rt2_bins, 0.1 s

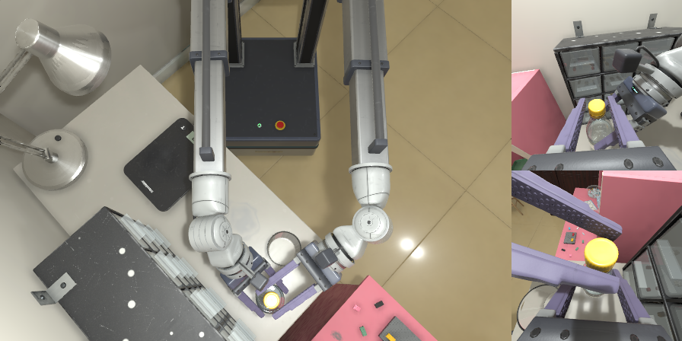R 945 -31 130, 50 47 -73, 68 -73 0, 58. L 943 -35 218, 55 -75 -36, -81 -59 0, 41. Camera 903 -61 974, -28 0 -96, 0 100 0

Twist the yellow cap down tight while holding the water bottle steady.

0 128 128 128 128 128 128 105 128 128 128 128 128 152 123
